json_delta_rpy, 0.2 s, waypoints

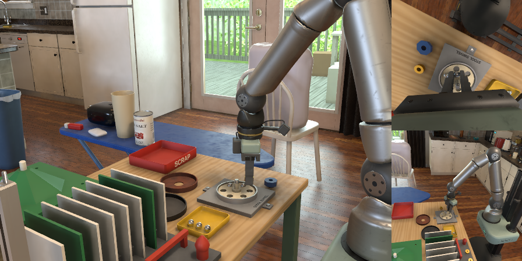R 396 -86 60, 0 0 -100, -50 87 0, 15. Base. Camera -58 817 533, 54 -78 -32, -83 -56 -2

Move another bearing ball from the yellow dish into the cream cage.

{"arm": {"position": {"x": -1.3, "y": -1.8, "z": -14.0}, "rotation": {"roll": -0.3, "pitch": -0.2, "yaw": 0.2}, "grip": 0.11}, "base": {"forward": 0.0, "left": -0.1, "turn_left": 0.0}}
